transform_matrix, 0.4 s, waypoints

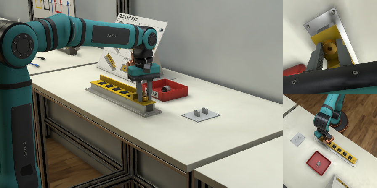R 600 -167 56, 0 0 -100, -70 71 0, 27. Camera -916 -833 602, 87 39 -31, 40 -92 -3
matrix: -0.710 -0.704 0.002 0.600 -0.704 0.710 -0.004 -0.167 0.001 -0.004 -1.000 0.056; gripper: 0.027

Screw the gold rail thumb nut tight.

matrix: -0.958 0.287 -0.004 0.600 0.287 0.958 -0.004 -0.167 0.002 -0.005 -1.000 0.056; gripper: 0.000
